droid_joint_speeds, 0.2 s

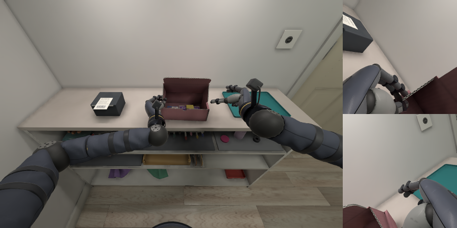R joints 52 70 -54 136 11 -70 143, 554 -247 969, 75 50 -43, 60 -79 13, 91, tips 15 -6 124, 24 100 125, 6 100 126, -10 40 68, -21 39 59. L joints 64 21 -84 107 -18 -87 173, 624 -5 912, 82 -56 -13, -57 -82 1, 2, tips 15 -37 124, 23 -55 125, 6 -54 126, -10 -42 58, -22 -41 53. Torso joints 552. Base. Head -5 43. Camera 132 -7 1269, 73 -6 -68, -8 -100 0

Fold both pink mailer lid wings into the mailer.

[0.55, 0.07, 0.12, -0.21, 1.11, 0.11, -1.11, 0.04, 0.000, 0.000, 0.000, 0.000, 0.000, 0.000, 0.000, 0.000, 0.000, 0.000, 0.000, -0.005, 0.000, 0.000, 0.000, 0.00, 0.00, 0.00, 0.00, 0.00, 0.00, 0.00, 1.00, 0.000, 0.000, 0.000, 0.000, 0.000, 0.000, 0.000, 0.000, 0.000, 0.000, 0.000, 0.000, 0.000, 0.000, 0.000, 0.000, 0.000, 0.000, 0.00, 0.00, 0.00]
